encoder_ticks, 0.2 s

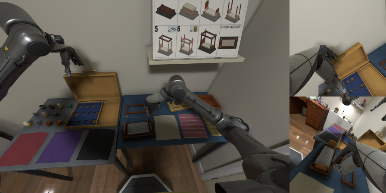R joints 36 38 -33 127 79 -82 -14, 483 -65 134, -9 7 -99, 4 100 7, 0, tips 18 44 133, 29 62 137, 6 52 132, -11 47 61. L joints 52 63 -19 122 63 -103 52, 619 320 372, 0 0 -100, -100 0 0, 104, tips 9 10 133, 25 -112 135, 7 -113 135, -11 -113 131. Torso joints 710. Base. Head -4 45. Camera 137 -5 631, 70 -5 -71, -7 -100 0
2453,2485,1676,3494,2948,1113,1894,0,18,44,133,29,62,137,6,52,132,-11,47,61,2644,2765,1830,3442,2767,881,2641,104,9,10,133,25,-112,135,7,-113,135,-11,-113,131,710,0,0,2048,2003,2560

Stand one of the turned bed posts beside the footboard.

2452,2485,1676,3494,2948,1114,1893,0,18,42,133,28,63,137,7,55,132,-11,47,61,2643,2765,1830,3442,2767,881,2641,104,9,10,133,25,-112,135,7,-113,135,-11,-113,131,710,0,0,2048,2003,2559
